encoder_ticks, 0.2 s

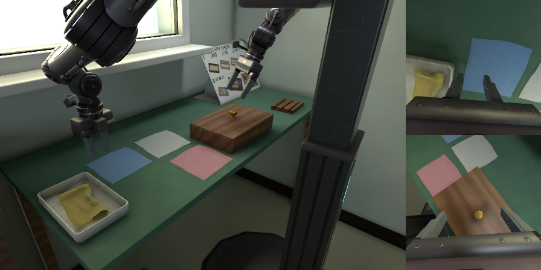R joints 11 80 -69 130 -16 -26 48, 274 -181 184, 27 38 -88, 82 -57 0, 110. L joints 30 37 -43 64 -68 -39 92, 472 293 76, 0 0 -100, 4 -100 0, 40. Torso joints 890. Base. Camera -196 668 482, 53 -72 -45, -81 -59 0
2173,2962,1261,3528,1862,1753,2595,110,2386,2465,1555,2781,1280,1604,3099,40,890,0,0,2048

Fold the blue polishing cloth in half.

2173,2962,1260,3528,1863,1752,2595,110,2391,2462,1536,2784,1290,1604,3053,40,890,0,0,2048
